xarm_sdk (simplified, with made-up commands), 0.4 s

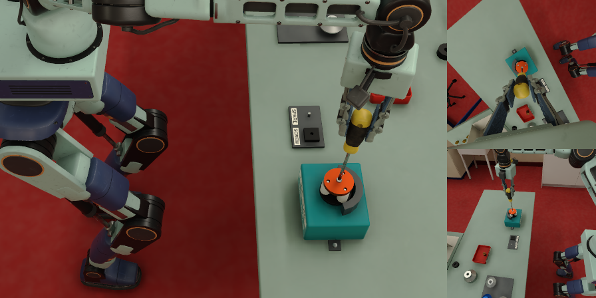R 563 -274 1052, 0 0 -100, -96 27 0, 31. Base. Camera 337 -857 1891, 1 54 -84, 100 0 1
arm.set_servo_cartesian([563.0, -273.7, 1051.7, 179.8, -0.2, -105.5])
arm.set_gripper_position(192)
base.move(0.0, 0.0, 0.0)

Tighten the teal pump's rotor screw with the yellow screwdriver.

arm.set_servo_cartesian([562.9, -276.6, 1048.6, 180.0, -0.4, -161.1])
arm.set_gripper_position(140)
